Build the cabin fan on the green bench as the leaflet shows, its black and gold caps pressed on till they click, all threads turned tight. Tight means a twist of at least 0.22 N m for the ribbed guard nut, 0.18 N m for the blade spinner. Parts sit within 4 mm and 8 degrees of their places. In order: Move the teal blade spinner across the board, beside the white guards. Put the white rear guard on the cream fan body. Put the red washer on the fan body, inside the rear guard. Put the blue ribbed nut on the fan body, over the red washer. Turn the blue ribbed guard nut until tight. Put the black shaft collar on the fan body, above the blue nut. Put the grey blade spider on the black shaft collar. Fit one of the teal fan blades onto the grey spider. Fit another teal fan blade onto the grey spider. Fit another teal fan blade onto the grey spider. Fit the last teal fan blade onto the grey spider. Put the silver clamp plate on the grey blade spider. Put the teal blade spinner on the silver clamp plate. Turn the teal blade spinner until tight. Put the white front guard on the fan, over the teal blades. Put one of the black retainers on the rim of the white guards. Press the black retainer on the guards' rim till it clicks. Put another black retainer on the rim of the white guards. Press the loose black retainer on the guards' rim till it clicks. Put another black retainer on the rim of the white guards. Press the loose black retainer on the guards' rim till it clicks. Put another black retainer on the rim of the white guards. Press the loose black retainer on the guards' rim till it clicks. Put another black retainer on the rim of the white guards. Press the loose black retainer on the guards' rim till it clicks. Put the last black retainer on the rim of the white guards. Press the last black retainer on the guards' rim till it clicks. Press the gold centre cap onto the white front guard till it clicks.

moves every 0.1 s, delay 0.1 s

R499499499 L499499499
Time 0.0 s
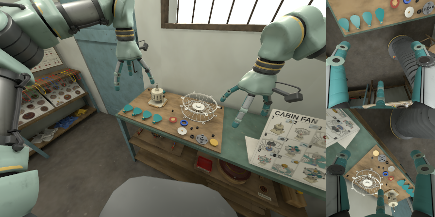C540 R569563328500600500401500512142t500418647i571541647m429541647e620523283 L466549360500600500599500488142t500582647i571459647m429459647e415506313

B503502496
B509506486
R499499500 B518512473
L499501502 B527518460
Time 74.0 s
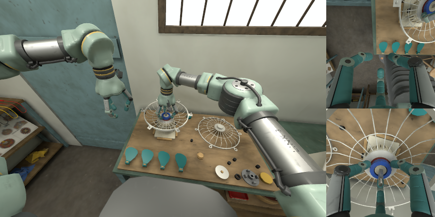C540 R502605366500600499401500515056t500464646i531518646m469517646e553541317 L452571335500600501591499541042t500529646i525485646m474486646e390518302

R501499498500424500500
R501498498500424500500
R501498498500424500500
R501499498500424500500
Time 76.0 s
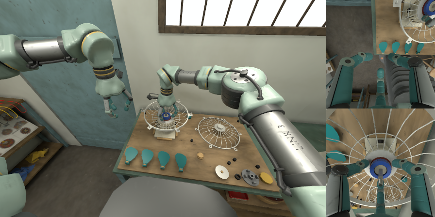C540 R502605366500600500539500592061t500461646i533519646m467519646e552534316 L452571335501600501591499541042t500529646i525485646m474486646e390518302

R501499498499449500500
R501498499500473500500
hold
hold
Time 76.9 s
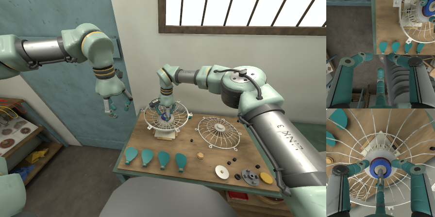C540 R502605365500600500484500599050t500467646i528516646m471516647e552533316 L452571335501600501591499541042t500529646i525485646m474486646e390518302

R501499498500505500500t500504501i497499500m503498500
R501499498500525500500t500507497i488493495m512493495
R501500498500549500500t500517492i476486487m524486487
R501500498500566500500t500524488i468482480m532481480
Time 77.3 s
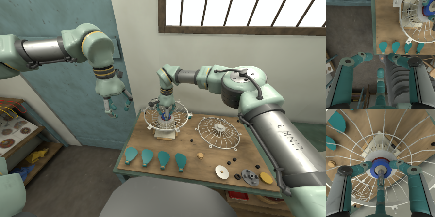C540 R502605365500600500508500600045t500470646i527515646m474515646e551534316 L452571335501600501591499541042t500529646i525485646m474486646e390518302

R501499498500574500500i468483481m531482481e500509501
R501498498500576500500i469484482m530482482
R501498498501576500500
R501498498501576500500
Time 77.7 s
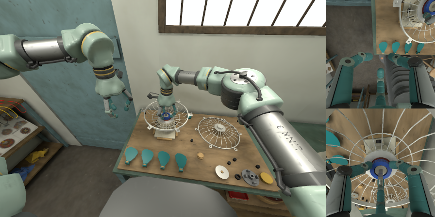C540 R502605365500600500582500558044t500471645i526514646m474515646e552535317 L452571335501600501591499541042t500529646i525485646m474486646e390518302

R501498498501576500500
R501498498500576500500
R501498498500576500500
R501498498500576500500
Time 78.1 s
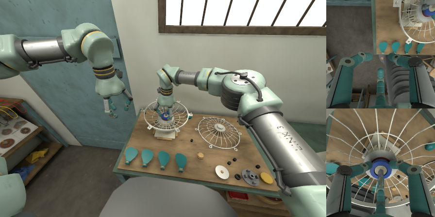C540 R502605365500600500596500473044t500471645i526514646m474515646e552536317 L452571335501600501591499541042t500529646i525485646m474486646e390518302

R501498497501576500500
R501498497501576500500
R501498497500576500500
R501498498500576500500
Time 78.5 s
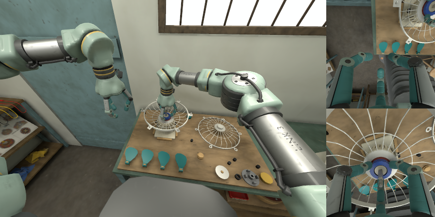C540 R502605365500600500549500413044t500470645i526514646m474515646e553537317 L452571335500600501591499541042t500529646i525485646m474486646e390518302

R501498498500576500500
R501498498500576500500
R501498498500576500500
R501498497500576500500
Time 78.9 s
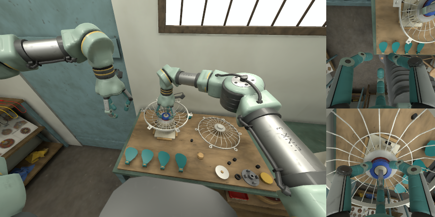C540 R502606365500600500463500407044t500470645i526514646m474515646e553538317 L452571335501600501591499541042t500529646i525485646m474486646e389518302

R501498497500577500500
R501498498500576500500
R501498498500576500500
R501498498500576500500i468485483e498510501
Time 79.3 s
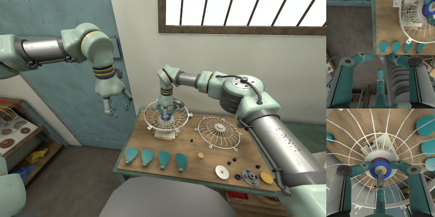C540 R502606365500600500402500482044t500470645i526514646m474515646e554540317 L452571335501600501591499541042t500529646i525485646m474486646e389518302

R501498498500576500500
R501498498500576500500
R501498498500572500500
R501498498500552500500
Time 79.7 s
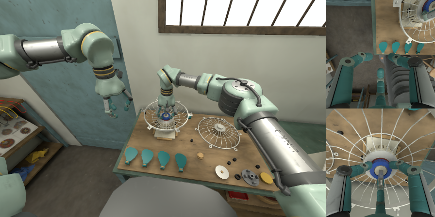C540 R502606365500600500423500564044t500470645i526515646m474515646e554543318 L452571335501600501591499541042t500529646i525485646m474486646e389518302

hold
hold
hold
hold
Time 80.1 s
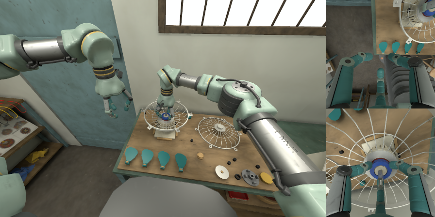C540 R502606365500600500441500581044t500470645i526515646m474515646e554544318 L452571335501600501591499541042t500529646i525485646m474486646e390518302

hold
Rt500512496i483491493m516490493
R501498498500496500500t500499500i499500500m501500500
R501498498500477500500t500498500i501501500m499501500
R501498498501455500500t500497500i502501500m498501500
R501498498501438500500t500497500i503501500m498502500
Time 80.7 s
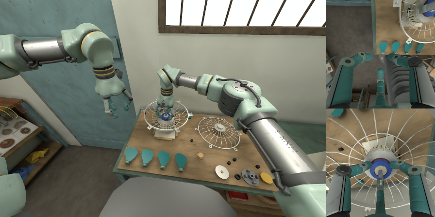C540 R502606365500600499430500572048t500468646i528516646m472516646e554543318 L452571335501600501591499541042t500529646i525485646m474486646e390518302

R501499498501431500500t500495500i505502500m496503500
R501499498500429500500t500495501i505502500m496503500
R501499498500428500500m497502500
R501498499500428500500
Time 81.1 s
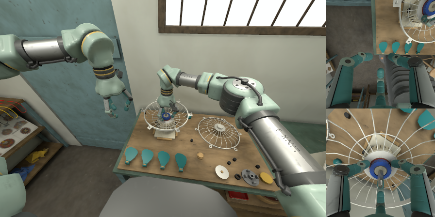C540 R502606365500600500401500490060t500462646i533518646m467519646e554541317 L452571335500600501591499541042t500529646i525485646m474486646e390518302

R501498499500428500500
R501498498500429500500
R501499498500429500500
R502499498500428500500
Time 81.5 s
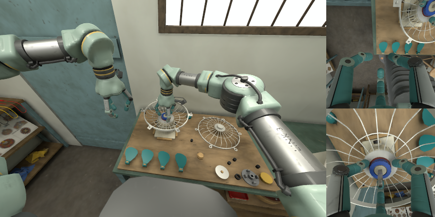C540 R502606365500600500442500419061t500462647i533519646m467519646e553539317 L452571335501600501591499541042t500529646i525485646m474486646e390518302

R501499498500428500500
R501498499500428500500
R501498499500429500500
R501498499500429500500
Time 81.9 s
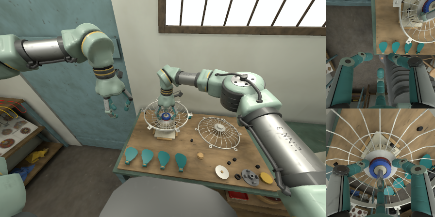C540 R502606365500600500522500402061t500462647i533519646m467519646e553537317 L452571335500600501591499541042t500529646i525485646m474486646e390518302

R501499498500428500500
R501499498500428500500
R501499498500428500500
R501499498500429500500
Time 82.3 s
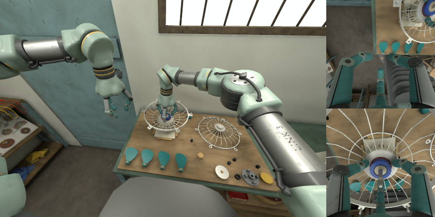C540 R502606365501600500588499452061t500462647i533519646m467519646e552536317 L452571335501600501591499541042t500529646i525485646m474486646e390518302

R501498498500432500500
R501498498500452500500
R501498498500474500500
R501499498
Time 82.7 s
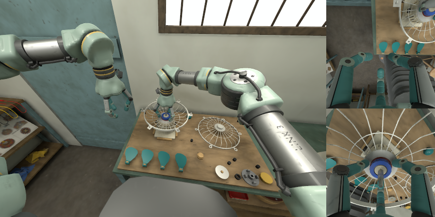C540 R502606365501600500599499511061t500462647i533519646m467519646e552535317 L452571335501600501591499541042t500529646i525485646m474486646e390518302

hold
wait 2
Rt500508500i493497500m507496500
R501499499t500512500i490495500m510494500
Rt500512500i490495500m510494500
